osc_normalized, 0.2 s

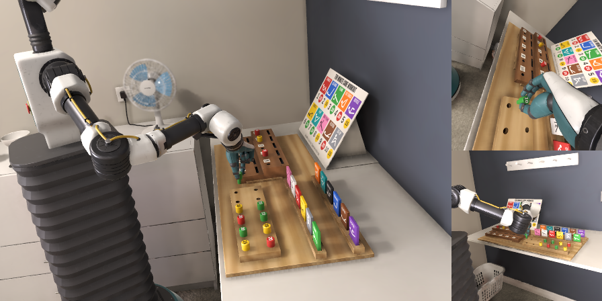R 424 -432 999, 0 0 -100, 71 71 0, 14, tips 15 33 125, 24 60 125, 6 62 126, -10 42 57, -22 41 52. Base. Camera -95 -1455 1574, 39 83 -39, 87 -47 -12

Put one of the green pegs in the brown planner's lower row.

[-0.007, -0.006, 0.000, 0.000, 0.000, 0.000, 1.00, 0.000, 0.000, 0.000, 0.000, 0.000, 0.000, 0.000, 0.000, 0.000, 0.000, 0.000, 0.000, 0.000, 0.000, 0.000, 0.000, 0.000, 0.000]
